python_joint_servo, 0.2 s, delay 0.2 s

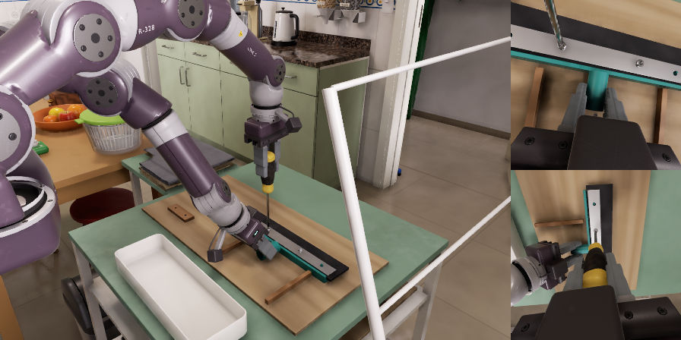R joints -11 61 10 56 0 51 -86, 597 -89 204, 3 1 -100, 99 11 3, 29. L joints -41 80 19 51 87 -18 -50, 541 -140 31, 56 -8 -82, -2 -100 9, 28. Torso joints 824. Base. Camera 21 -712 616, 59 68 -44, 75 -66 -1
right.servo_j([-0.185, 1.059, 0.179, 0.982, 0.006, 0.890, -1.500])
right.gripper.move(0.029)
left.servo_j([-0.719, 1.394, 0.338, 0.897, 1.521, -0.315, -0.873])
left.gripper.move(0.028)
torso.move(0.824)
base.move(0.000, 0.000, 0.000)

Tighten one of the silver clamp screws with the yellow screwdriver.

right.servo_j([-0.186, 1.068, 0.182, 0.973, 0.000, 0.886, -1.902])
right.gripper.move(0.019)
left.servo_j([-0.719, 1.395, 0.336, 0.899, 1.525, -0.314, -0.877])
left.gripper.move(0.021)
